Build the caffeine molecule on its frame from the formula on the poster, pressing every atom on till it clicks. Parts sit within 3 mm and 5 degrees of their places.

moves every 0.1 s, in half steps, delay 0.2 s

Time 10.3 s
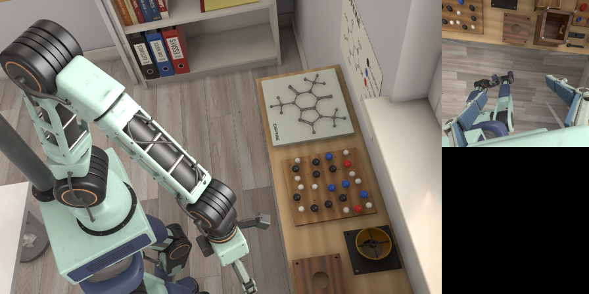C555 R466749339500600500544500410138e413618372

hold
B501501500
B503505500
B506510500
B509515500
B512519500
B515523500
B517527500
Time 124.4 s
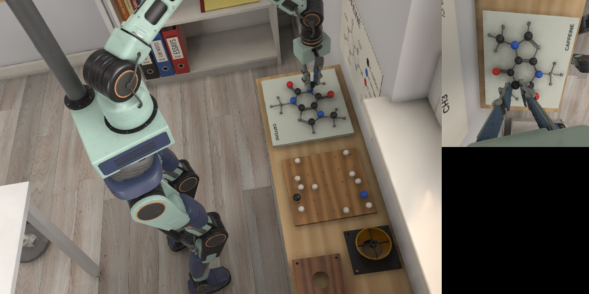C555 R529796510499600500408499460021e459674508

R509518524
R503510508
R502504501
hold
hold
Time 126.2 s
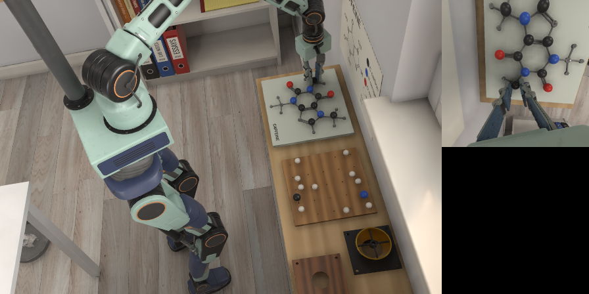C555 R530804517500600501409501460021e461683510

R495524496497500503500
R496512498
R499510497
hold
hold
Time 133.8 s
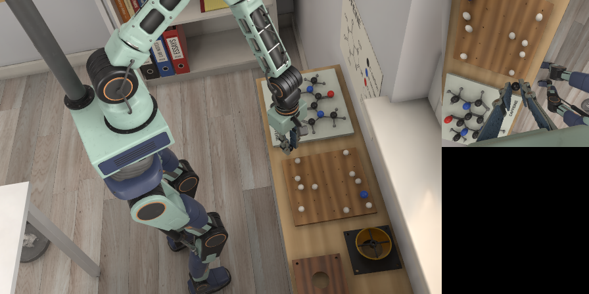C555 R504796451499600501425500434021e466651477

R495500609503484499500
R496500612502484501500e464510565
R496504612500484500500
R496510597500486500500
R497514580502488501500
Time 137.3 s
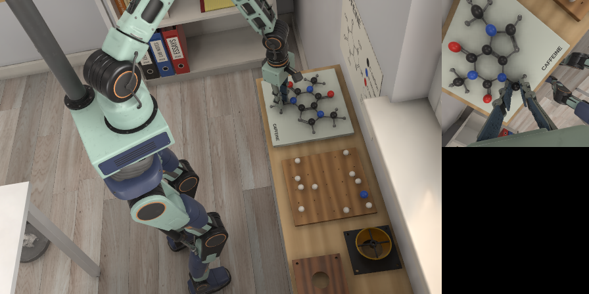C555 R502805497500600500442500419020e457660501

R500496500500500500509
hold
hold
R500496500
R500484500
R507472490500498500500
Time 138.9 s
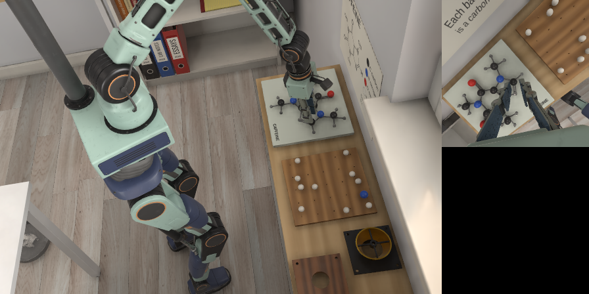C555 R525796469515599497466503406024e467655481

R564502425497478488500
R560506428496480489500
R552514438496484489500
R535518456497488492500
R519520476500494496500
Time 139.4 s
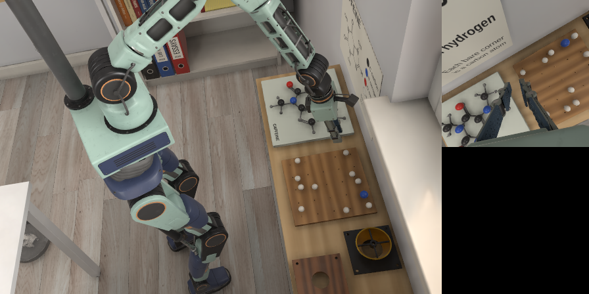C555 R543797449526597498486501401024e476659462

R508514492
hold
R500502500499500497500
hold
R500500500500500500500
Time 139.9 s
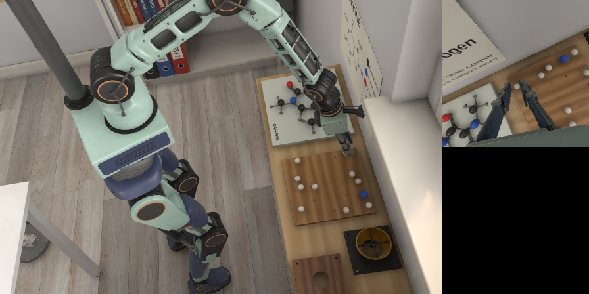C555 R546800444529596498490501401024e478661457

hold
hold
hold
R498514499
R498528499
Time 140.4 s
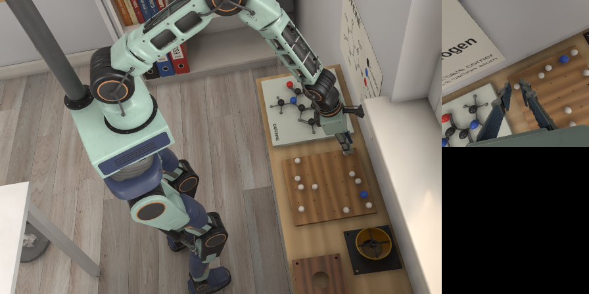C555 R546800444529596498490501401024e478661457

R500530500
R500522500
R500514500
R500508500
R500504500
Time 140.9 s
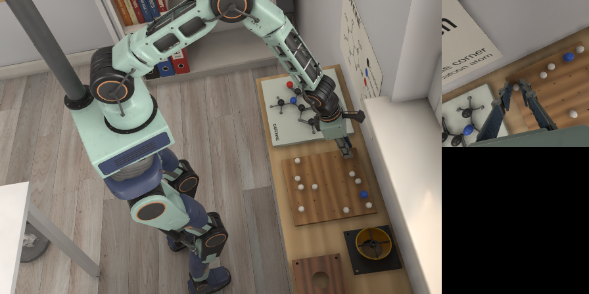C555 R546807444529596498490501401024e481665455

R500502500
hold
R500500500500500500476
hold
hold
hold
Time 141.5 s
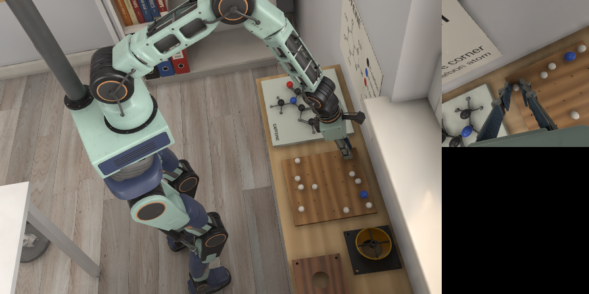C555 R546807444529596498490501401021e481666455

hold
hold
hold
hold
R500490500
R501476503
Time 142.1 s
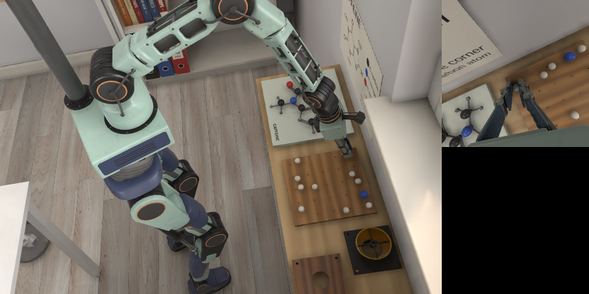C555 R546807444529596498490501401016e481666455

R501460513500498500500
R502450529500494500500
R508458556499490502500
R510472581499488502500e483494569
R513490593498486499500e486506570
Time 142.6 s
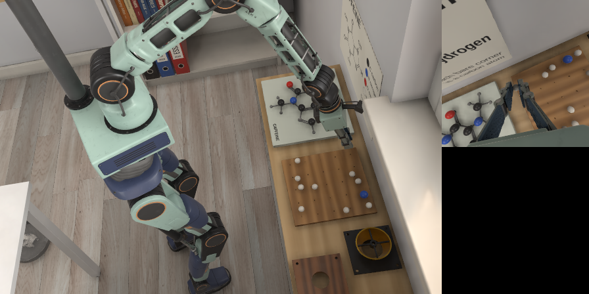C555 R547797451529596500494501400016e477659461

R512498595500486500500
R511508584500488500500
R508516567500488500500
R505518544
R502516521
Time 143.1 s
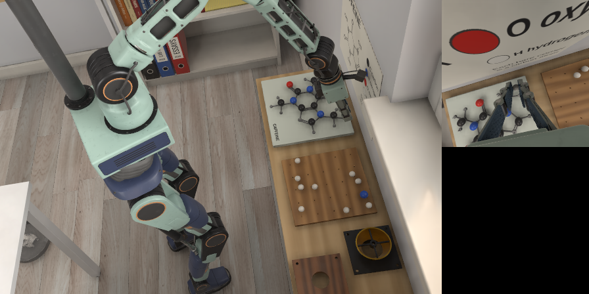C555 R549798474529596502506500400016e474663476

R503510508
R501504503
hold
R498500499500498500500
hold
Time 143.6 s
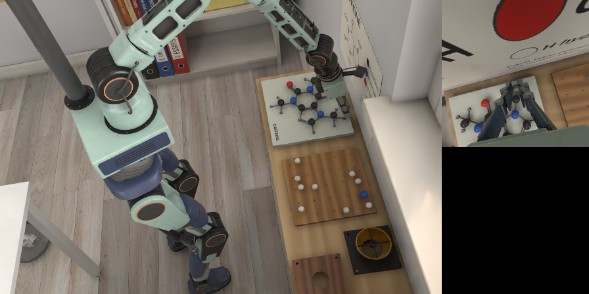C555 R550800477529596503507501400015e475665477

hold
hold
R500508500
R500516500
R500518500
R500518500
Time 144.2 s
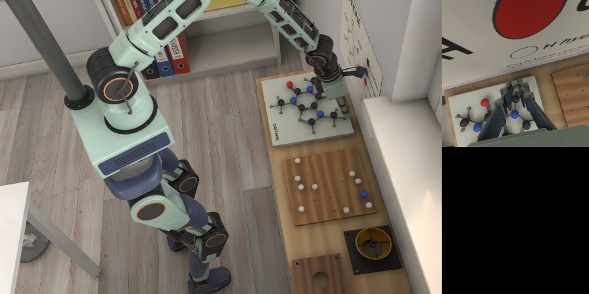C555 R550801477529596503508501400015e476666477

R500518500
R498522499
R496522498
R494528499
hold
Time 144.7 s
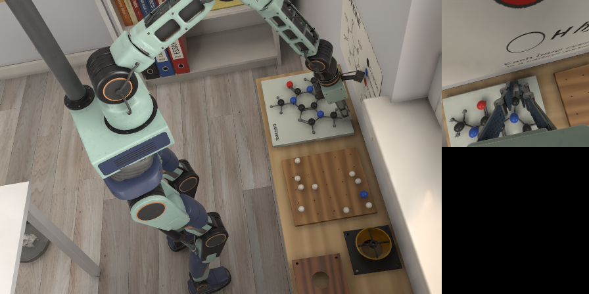C555 R550804477530595503508501400015e477668476

hold
R496518498
R498510499
R498508499
hold
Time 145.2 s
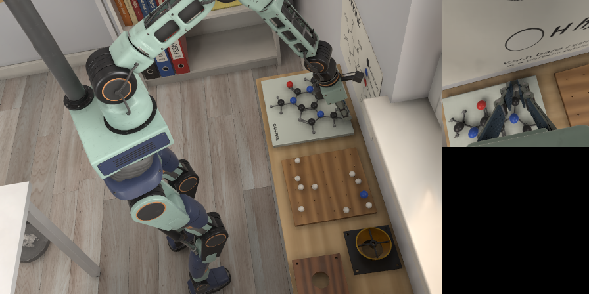C555 R550805477529595503508501400015e477668476

hold
R500502500
R500496500
hold
hold
hold
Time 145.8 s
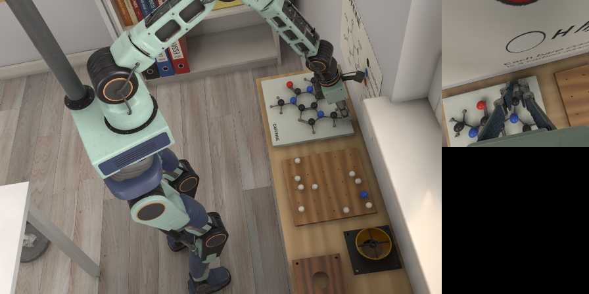C555 R550805477529596503508501400015e477668476

R500494500500500500510
R500494500500500500508
hold
hold
R500496500
R500484500
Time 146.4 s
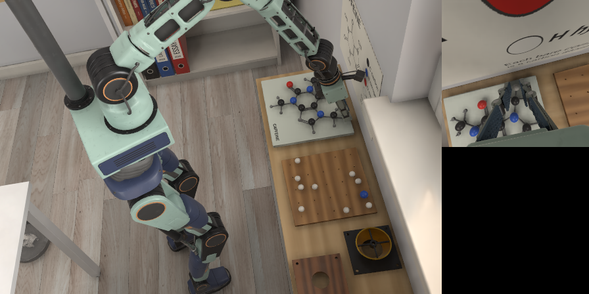C555 R550804477529596503508501400024e477667476

R492470492500502500500
R481458478501506498500
R480460452500512496506
R488470423499520493500
R499482403497524492500
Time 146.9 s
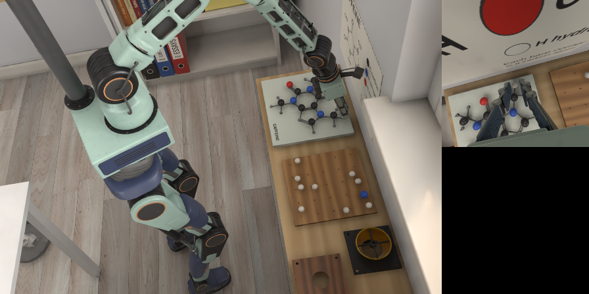C555 R547797473530595502505501400024e473659474

R505492395497526492500
R510498395498528490500
R508502398498528490500
R509504397498526490500
R509506397498526490500
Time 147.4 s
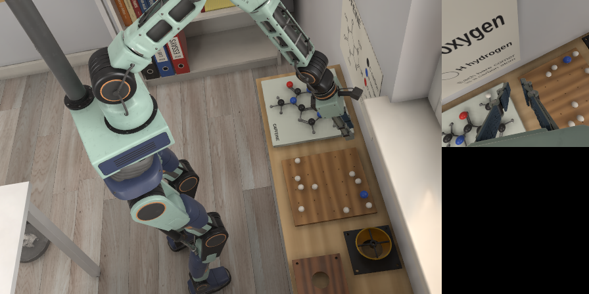C555 R548793447537592493481500402030e475656461

R507508396496526489500
R508510398496526489500
R507516405497524492500
R506522417499522493500
R504522441498516495500
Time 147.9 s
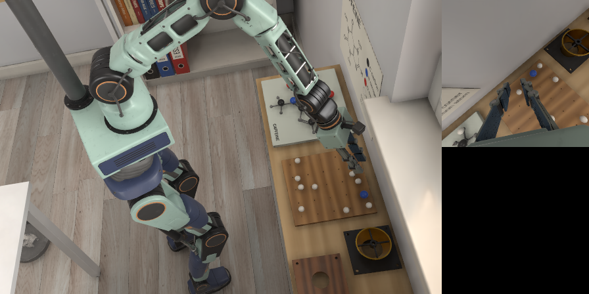C555 R551795419542589481458500409030e478660447

R501520468499508497500
R501514487499504497500
hold
hold
hold
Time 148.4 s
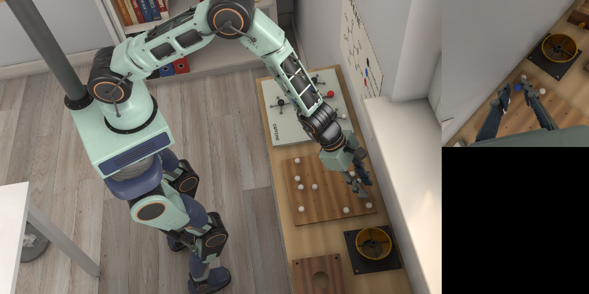C555 R552801408543587476449501414030e480664441

hold
hold
hold
R500502500
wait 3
R499514502
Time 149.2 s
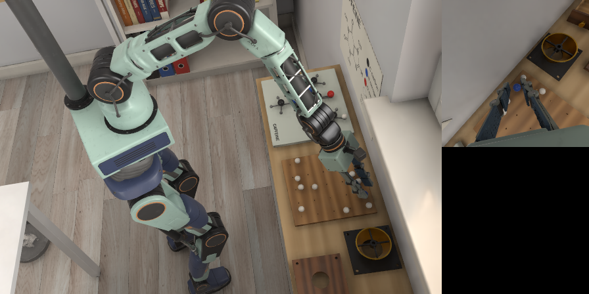C555 R552801408543587476449501414030e480664441

R499526502
R499528502
R500522500e505516483
R500514500
R498510499
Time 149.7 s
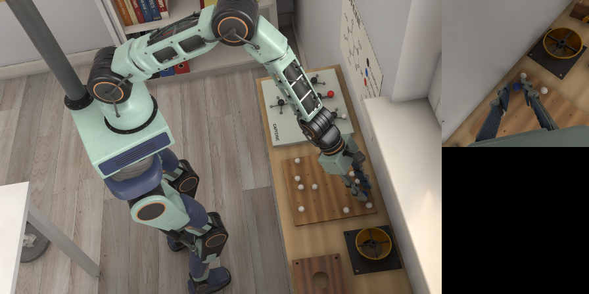C555 R552806408543587475449501414030e482668439

hold
R500502500
hold
R500500500500500500470
hold
hold
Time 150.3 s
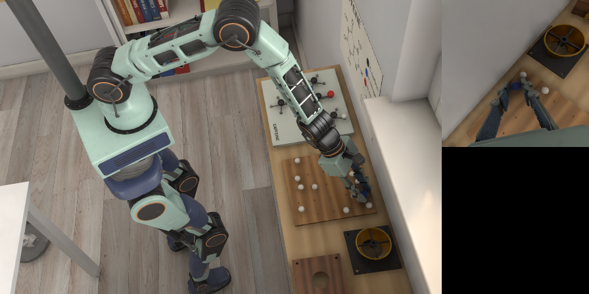C555 R552807408543587476449501414030e482669438

hold
hold
hold
hold
hold
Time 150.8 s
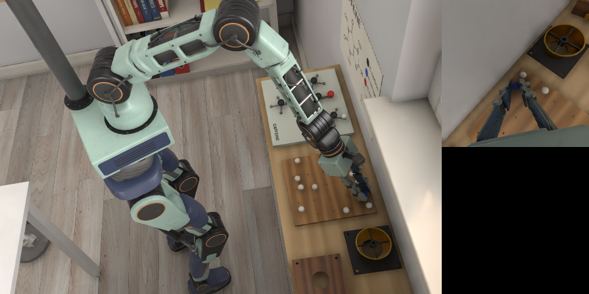C555 R552807408543587476449501414021e482669438

R500488500
R499474502
R492458514500502500500
R484450532500506500500
R472456558499510502500
R462474581499514502500
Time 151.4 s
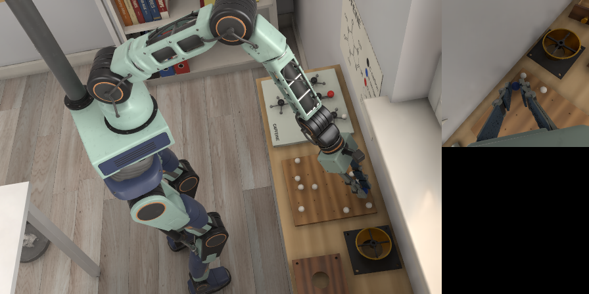C555 R550801410543587475448502415021e479662443

R454488593500516500500
R453496591498516499500
R454502589499516502500
R455502592499516502500
R457500592500516500500e422556684
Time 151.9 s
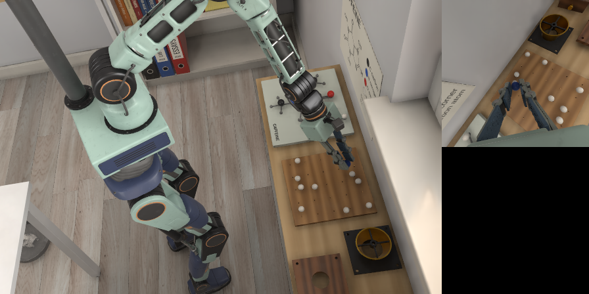C555 R539795432539587470437502422021e472659477

R457498597498514499500e403570674
R455498596498514499500e390576655
R454498598498516499500
R453502595500516500500
R453504595500516500500
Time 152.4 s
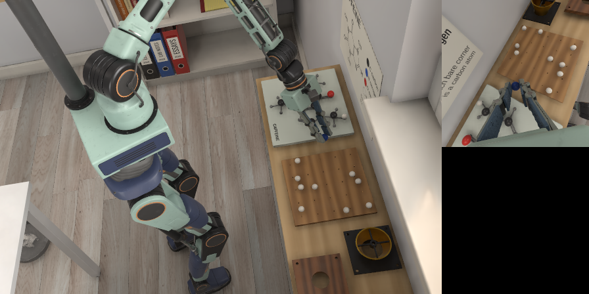C555 R526795457534587465426501432021e446677520

R458508584500514500500
R465514570500512500500
R479518548
R489516524502504501500
R496512509
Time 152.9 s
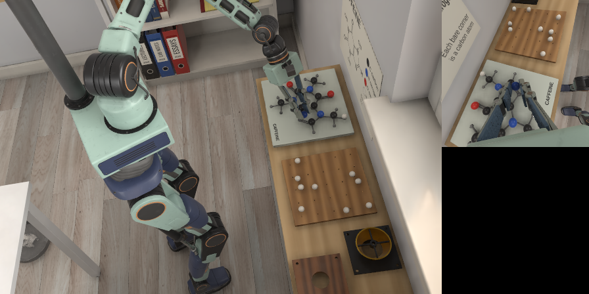C555 R515797479529587460418500442021e425690533

hold
hold
hold
hold
hold
hold
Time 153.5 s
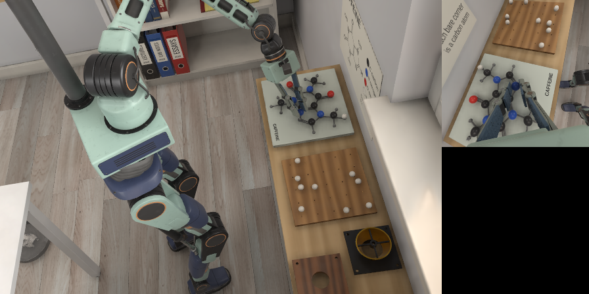C555 R514799481528587460418501443021e425690533

R499512497
R496522494e501518503
R498524495e501518503
R498518499
R498518499
R496522498
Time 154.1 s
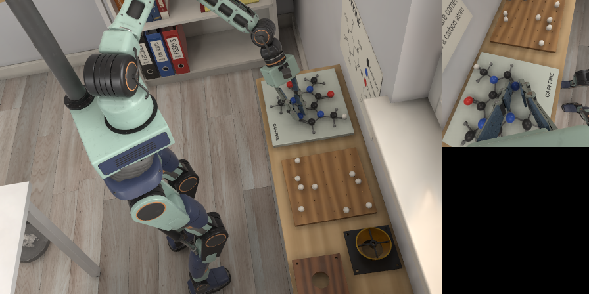C555 R513804480528587460418501443021e426694533

R496524498
R495530498
R495530498
R495528498
R496518498
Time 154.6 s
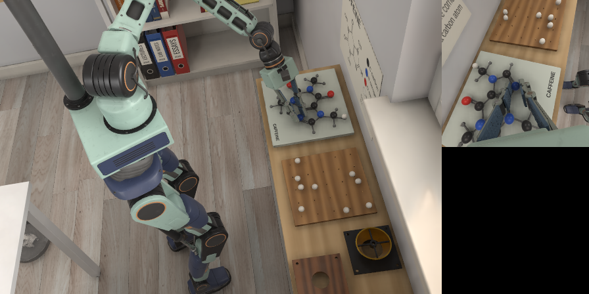C555 R513805480530586460418502443021e426695533

R499508497
R499506497
hold
hold
R500500500
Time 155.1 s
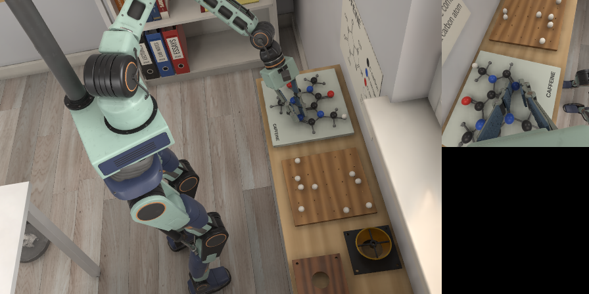C555 R513805480529587460418502443021e426694533

R500496500
hold
hold
hold
R500496500497500501510
R500496500497500501509
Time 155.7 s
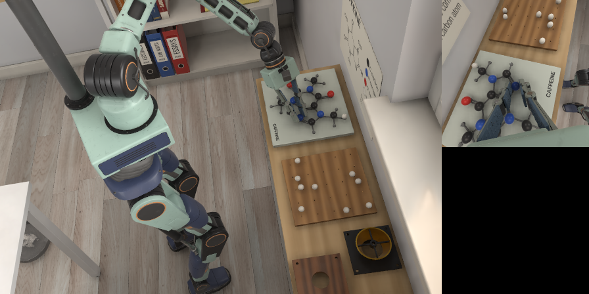C555 R513805480529587460418501443021e427693533

hold
hold
R500494500
R500482500
R506470487
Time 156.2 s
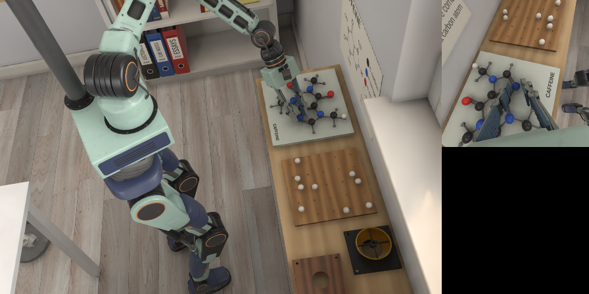C555 R513804480528587459418500443030e426694533

R519462467500496500500
R534466443500492500494e549454474
R547480420500490500500e574456461
R555492406500488500500e595456444
R556498404500488500500e602454429
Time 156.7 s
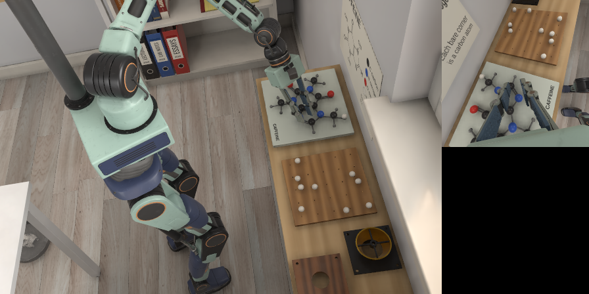C555 R520796469531587461421501439024e436684528

R556498403500488500500e604454413
R557498407500486500500e599456402
R556500404500486500500
R553502405500488500500
R552506412500488500500
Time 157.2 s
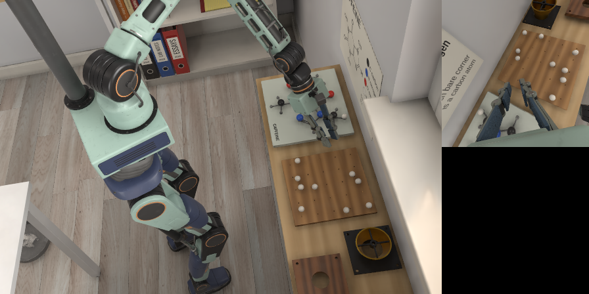C555 R536796443535587465429500430024e463672504

R547514424500488500500
R533518445500492500500
R517518472
R507516490500498500500
hold
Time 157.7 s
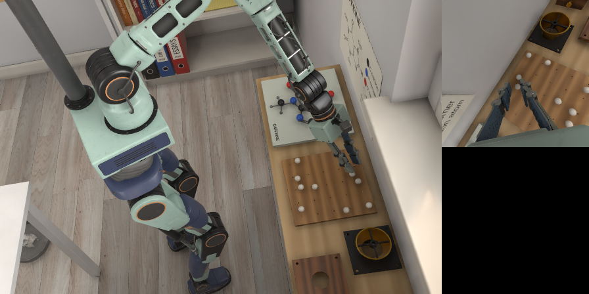C555 R546800426537587468434500425024e477670480

hold
R499500502
hold
hold
hold
hold
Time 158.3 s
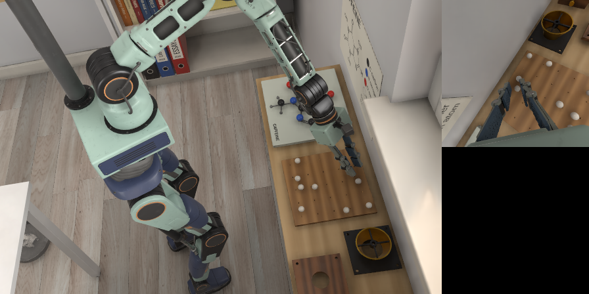C555 R547801426537587468435500424024e477670477

R499516502
R497532501
R498532499
R502522501
R502514501
R500510500
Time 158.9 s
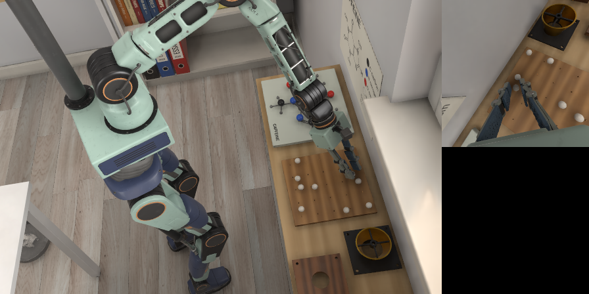C555 R547806426537587468435500424024e480672473

hold
hold
hold
R500500500500500500476
hold
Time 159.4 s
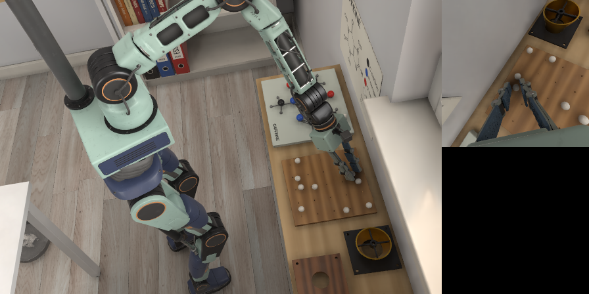C555 R547808426537587468435501424024e481673472

hold
hold
hold
hold
hold
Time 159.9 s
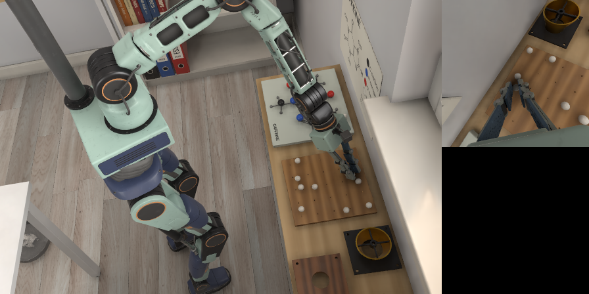C555 R547808426537587468435501424016e481673472

hold
R500490500
R499476502
R498460514500502500500
R496450533500506500500e459510607
R494456563500510500500e439536646
R490472587498514499500e427560654
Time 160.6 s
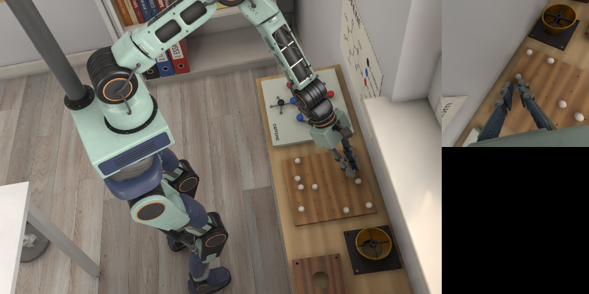C555 R546802428537587469434501425016e476671483

R487486597496518498500e421572638
R488494602498518499500e424574613
R487502599500516500500e428570588
R487506597500516500500e435562567
R488512587500516500500
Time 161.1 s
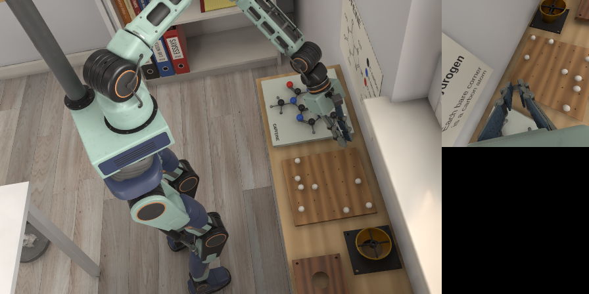C555 R543796451532587463424500435016e456689516

R491516570500512500500
R494520543500508500500
R497520521
R499512508
R499504502
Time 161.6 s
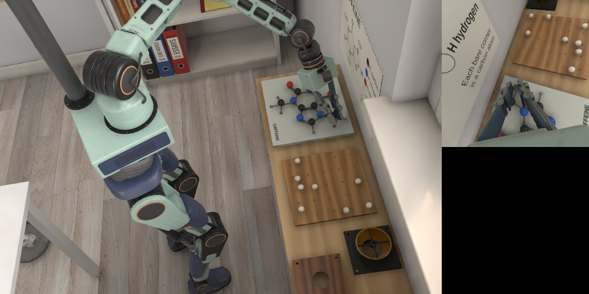C555 R540800470528587459417500444016e447700524

hold
hold
hold
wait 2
R500508500
R500516500
